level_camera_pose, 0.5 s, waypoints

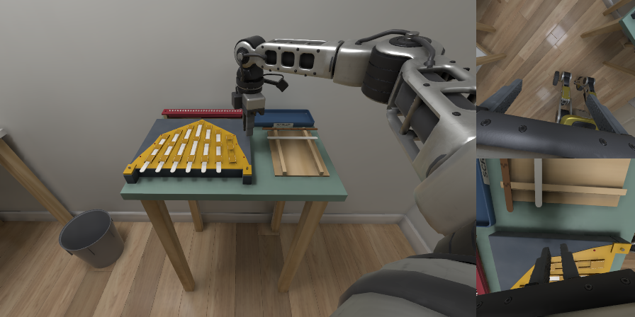R 29 339 521, -1 100 0, 27 0 -96, 18. L -382 95 25, 0 100 0, 85 0 52, 110. Base. Head -31 41. Camera 416, 0 66 75, 100 0 0
R507585380499600500527500404018 L404524256500600500585500552110 B500500500 E500500

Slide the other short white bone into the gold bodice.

R523590388500600500501500400018
